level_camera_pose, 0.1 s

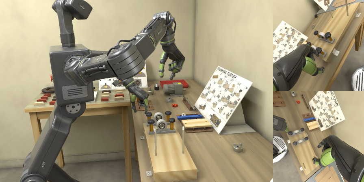R 116 238 968, -28 94 -20, 76 34 55, 26, tips 15 18 124, 15 75 126, 7 44 74, -10 40 66, -22 39 60. L -2 470 1166, 0 100 1, -90 0 44, 28, tips 15 -18 125, 15 -78 126, 6 -43 74, -10 -40 66, -21 -39 60. Base. Camera 1407, -1 29 96, 100 5 0
R529559492472594480576534555026t500500500i500500500m500500500r500500500l500500500 L500617542500600501410500544028t500500500i500500500m500500500r500500500l500500500 B500500500

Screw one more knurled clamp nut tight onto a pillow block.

L504617542500600501410500544030i500495500
